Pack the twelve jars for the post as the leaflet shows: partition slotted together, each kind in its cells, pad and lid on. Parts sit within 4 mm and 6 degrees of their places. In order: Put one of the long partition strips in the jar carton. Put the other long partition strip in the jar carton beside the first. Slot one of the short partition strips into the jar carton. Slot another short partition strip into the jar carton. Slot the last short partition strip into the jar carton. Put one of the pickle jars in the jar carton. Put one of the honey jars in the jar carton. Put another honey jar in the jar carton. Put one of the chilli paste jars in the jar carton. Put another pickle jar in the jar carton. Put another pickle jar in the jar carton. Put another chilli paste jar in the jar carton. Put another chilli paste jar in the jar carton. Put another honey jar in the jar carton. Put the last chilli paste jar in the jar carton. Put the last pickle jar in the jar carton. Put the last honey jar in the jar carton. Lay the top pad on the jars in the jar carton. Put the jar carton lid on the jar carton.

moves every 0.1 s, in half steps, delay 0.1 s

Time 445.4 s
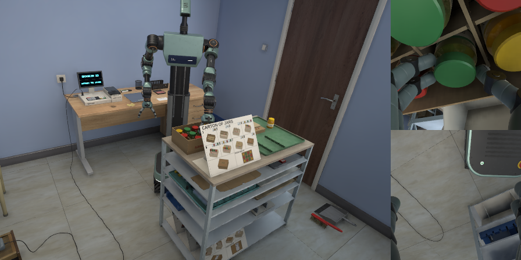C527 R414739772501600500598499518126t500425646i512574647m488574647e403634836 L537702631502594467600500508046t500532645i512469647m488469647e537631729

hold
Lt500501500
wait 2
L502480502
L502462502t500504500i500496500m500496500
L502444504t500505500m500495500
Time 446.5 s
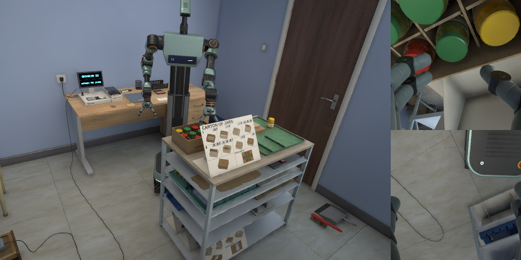C527 R413739772501600500598499518126t500425646i512574647m488574647e403634836 L541688635502595468600500507056t500537645i512464647m488464646e540638734

L599494570506502498500
L601500572506502498500
L601500572506502498500
L603498574508502498500
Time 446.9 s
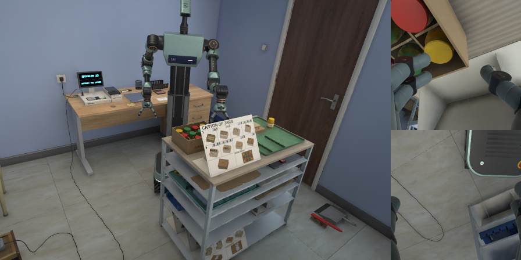C527 R414739772501600500598499518126t500425646i512574647m488574647e403634836 L563687650502596471600499505057t500537645i512464647m488464646e554646746

L599498572508504498500
L601498572508504498500
L603498574510504498500
L601498574510504498500
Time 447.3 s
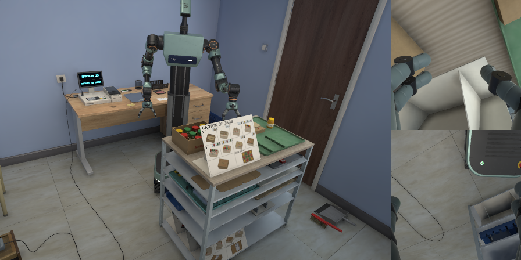C527 R414739772501600500598499518126t500425646i512574647m488574647e403634836 L585687665503597477600498503057t500537645i512464647m488464646e573646757

L601498574510504498500
L599498572508502498500
L597498572508502496500
L597498572508504496500
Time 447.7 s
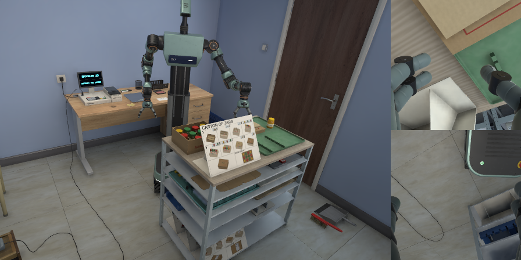C527 R414739772501600500598499518126t500425646i512574647m488574647e403634836 L607687682504599483600496500057t500537645i512464647m488464646e592640770

L599498572510504498500
L599498572508504498500
L599496572508504496500
L597496572508502496500
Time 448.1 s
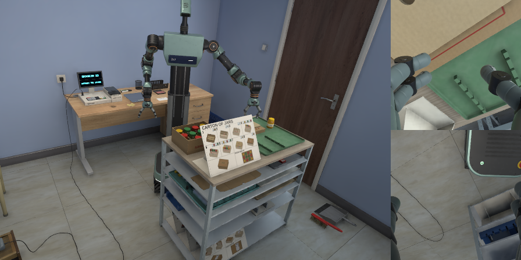C527 R414739772501600500598499518126t500425646i512574647m488574647e403634836 L630687698505599490600494497057t500537645i512464647m488464646e606628781

L597498572508502498500
L599498572508502498500
L601496572506504496500
L599496572506504496500
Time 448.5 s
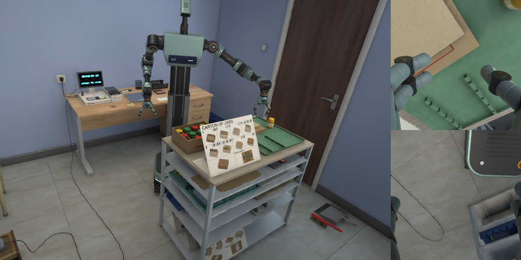C527 R414739772501600500598499518126t500425646i512574647m488574647e403634836 L652687713506600495600493494057t500537645i512464647m488464646e613617787

L597500572506502496500
L587512564
L572522551502500498500
L545534534
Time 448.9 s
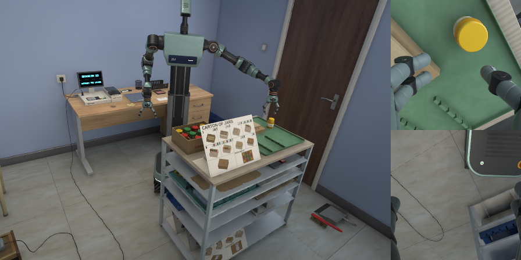C527 R414739772501600500598499518126t500425646i512574647m488574647e403634836 L673689728507600499599492493057t500537645i512464647m488464646e614615784

L516536513
L502524504502500498500
L498506500
hold
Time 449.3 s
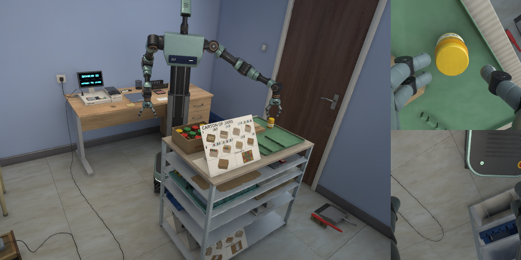C527 R414739772501600500598499518126t500425646i512574647m488574647e403634836 L677695731508600500599492492057t500537645i512464647m488464646e612617780

hold
hold
L496498500
L494496498
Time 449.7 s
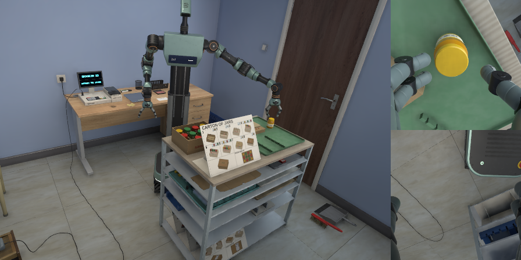C527 R414739772501600500598499518126t500425646i512574647m488574647e403634836 L677695731508600500599492492057t500537645i512464647m488464646e612617780

hold
hold
hold
L498510500
L498522500500502498500t500499500i500501500m500501500
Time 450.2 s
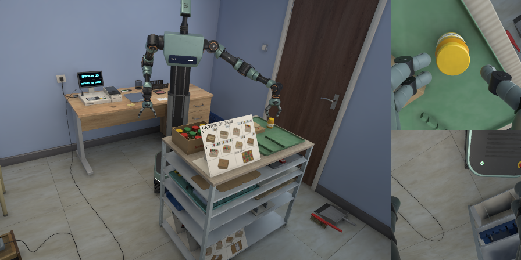C527 R414739772501600500598499518126t500425646i512574647m488574647e403634836 L676695731508600500599492492057t500537645i512464647m488464646e612618780

L496526500t500496500i500503500m500503500
L498524502t500497500
L498520500t500496500i500504500m500504500
L496516500t500489498i500509499m500509499
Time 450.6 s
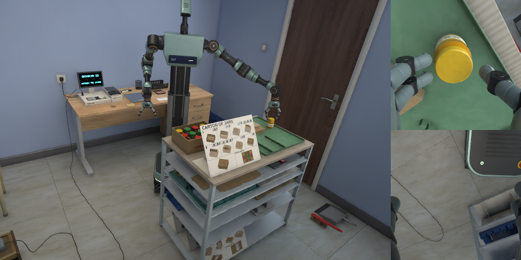C527 R414739772501600500598499518126t500425646i512574647m488574647e403634836 L676701731509600500599491491052t500535645i512466647m488466647e610620776

L498508502t500497500i500503500m500502500
L498502502t500502500i500499500m500499500
Lt500505501
Lt500501500i500504500m500504500
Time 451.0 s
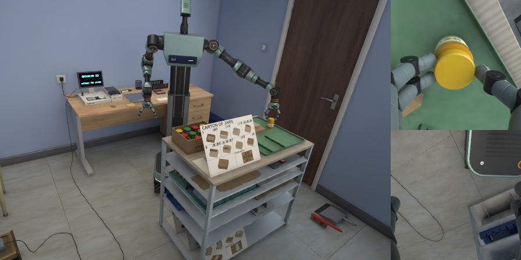C527 R414739772501600500598499518126t500425646i512574647m488574647e403634836 L676703731509600500599491491046t500532645i512469647m488469646e609620775

Lt500501500
Li500505500
Lt500496499i500503499
Lt500484496i500510497m500510497
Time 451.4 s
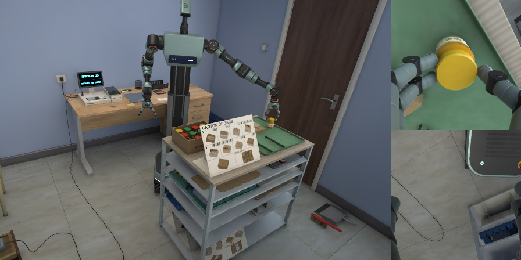C527 R414739772501600500598499518126t500425646i512574647m488574647e403634836 L676703731509600500599491491044t500533645i512472647m488472646e609620775

Lt500475492i500518495m500517495
L498494500t500474491i500521494m500521494
L498480502t500474491i500523493m500522493
L498462502
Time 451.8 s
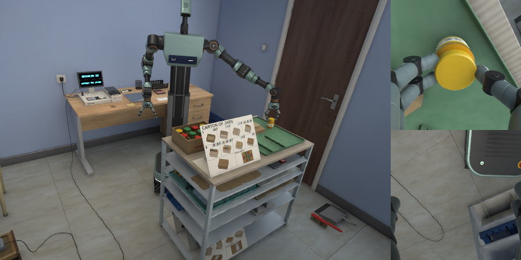C527 R414739772501600500598499518126t500425646i512574647m488574647e403634836 L676702731509600500599491491039t500529644i512474646m488473646e610620776

L498438502i500521493
L498416502m500521494
L498400502
L498396502t500476492m500520494
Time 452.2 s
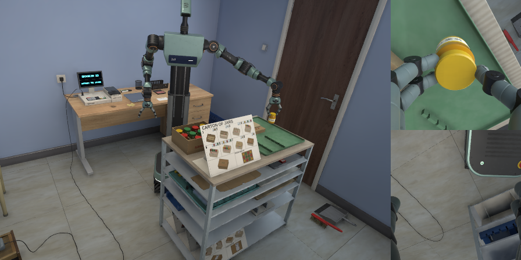C527 R414739772501600500598499518126t500425646i512574647m488574647e403634836 L676686731509600500599491492039t500529644i512474646m488473646e615612786

L496416500
L494442500
L496468500i500520494
hold
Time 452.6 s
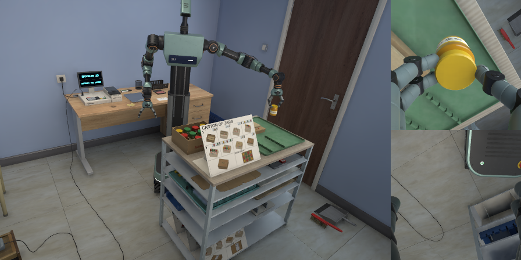C527 R414739772501600500598499518126t500425646i512574647m488574647e403634836 L676673731509600500599491491039t500529644i512474646m488473646e619602790

Lt500477493m500519494
hold
hold
B502495502
B505488507
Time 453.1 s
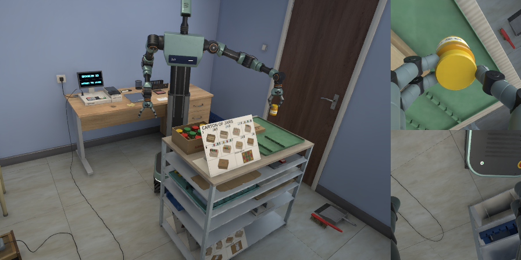C527 R414739772501600500598499518126t500425646i512574647m488574647e402634835 L676674731509600500599491492039t500529645i512474646m488473646e618603790

B510479512
Li500519494 B514471516
B517464520
B521457524
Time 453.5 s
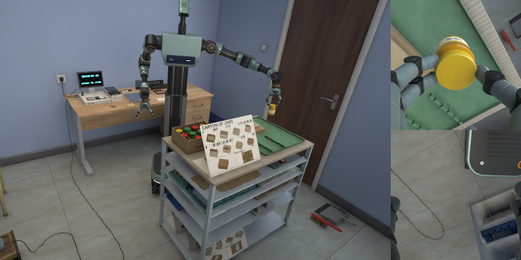C527 R406739764501600500598499522126t500425646i512574647m488574647e389634825 L670674733509600500600491496039t500529645i512474646m488473646e608602790

B524451527
B526447530
B528443533
B530441534
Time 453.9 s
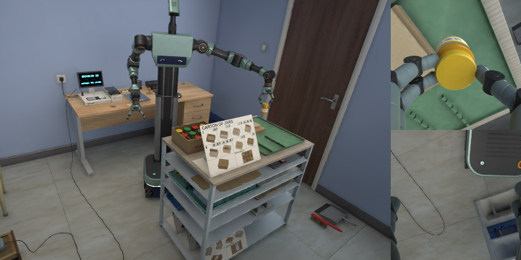C527 R388739744501600500595499530126t500425646i512574647m488574647e366634803 L654673736509600501600491504039t500529645i512474646m488473646e587602787

B531439535
B531437536
B530440535
B529441534
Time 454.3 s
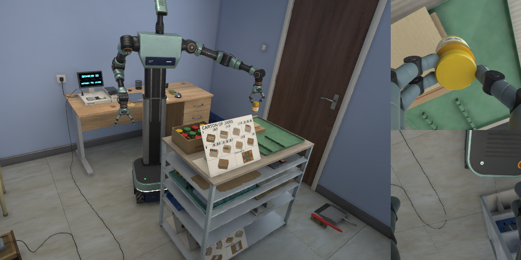C527 R370739718501600500592499540126t500425646i512574647m488574647e341634774 L635673739509600502599491515039t500529645i512474646m488473646e562603782

B527446531
B525448529
B522455525
B520460523
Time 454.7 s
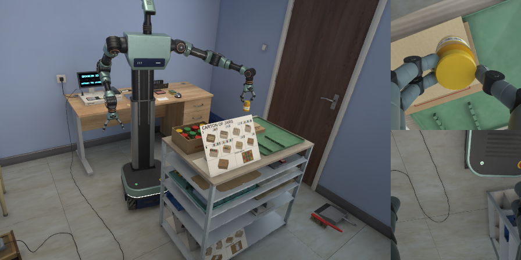C527 R356739694501600500588499548126t500425646i512574647m488574647e323634749 L618673739509600503597491524039t500529645i512474646m488473646e543603776

B516467519
Lt500478493i500518494m500518494 B512474515
B508483510
B504491505
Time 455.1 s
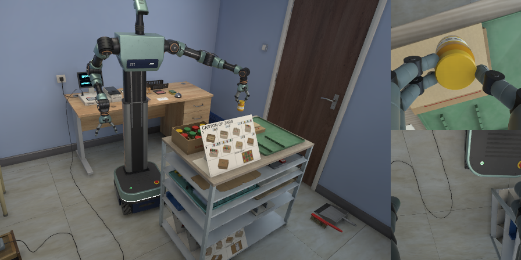C527 R349739680501600501585499553126t500425646i512574647m488574647e315634734 L608673738508600503595491529039t500529645i512474646m488473646e533603772

hold
hold
hold
hold
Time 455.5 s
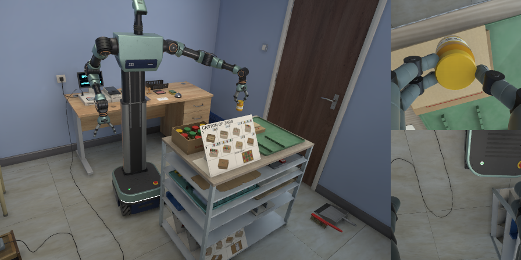C527 R349739679501600500585499553126t500425646i512574647m488574647e315634734 L608674739508600503595491529039t500529645i512474646m488473646e532603772

hold
hold
hold
hold
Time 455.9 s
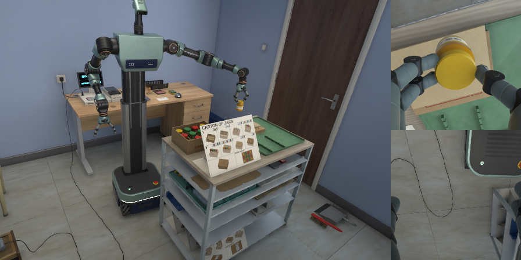C527 R349739679501600500585499553126t500425646i512574647m488574647e314634734 L607673739508600503595491529039t500529645i512474646m488473646e532603772

hold
L496496498500498500500
L486494487500490500500
L477494475500478498500
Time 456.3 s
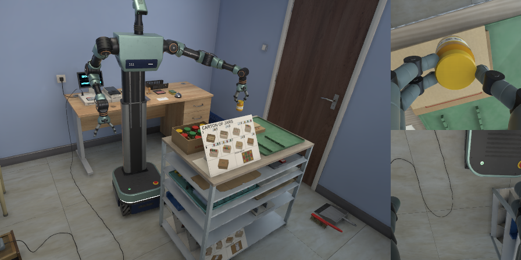C527 R349739679501600500585499553126t500425646i512574647m488574647e315634734 L607674738508600503595491531039t500529645i512474646m488473646e532603772

L467496463500460498500
L460496452500446500500
L458496448500436500500
L460496450502430500500
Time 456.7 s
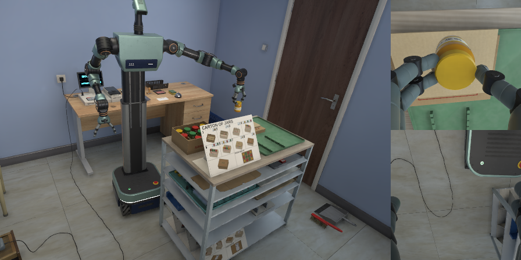C527 R349739679501600500585499553126t500425646i512574647m488574647e314634734 L600673730507600506579490560039t500529645i512474646m488473646e532606771

L462496454502428500500
L464496456500430498500
L466496459500430498500
L466496461502428500500
